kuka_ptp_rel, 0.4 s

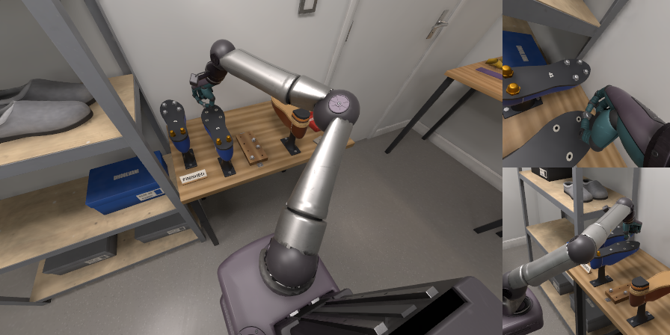R joints 45 55 86 73 -55 59 -2, 661 30 194, 0 -1 -100, 86 50 0, 5, tips 17 32 106, 18 60 108, 6 45 62, -10 42 56, -22 42 51. Torso joints 508. Base. Camera 11 123 626, 56 -25 -79, -40 -91 0

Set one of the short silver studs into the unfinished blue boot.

PTP_REL {A1 0.39, A2 0.87, A3 -1.19, A4 1.81, A5 -0.68, A6 -2.20, A7 0.42}
GRIP(0.0)
SET_thumb({thumb_x -0.3, thumb_y 1.0, thumb_z 0.0})
SET_index({index_x 0.8, index_y -1.5, index_z -1.2})
